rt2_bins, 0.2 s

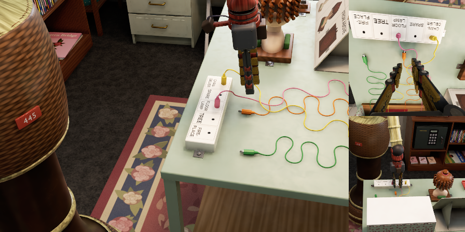R 465 437 96, 7 9 -99, -52 85 4, 26. Camera 905 -324 723, -52 57 -64, 77 63 -7

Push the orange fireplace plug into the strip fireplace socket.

0 133 127 117 115 144 119 204
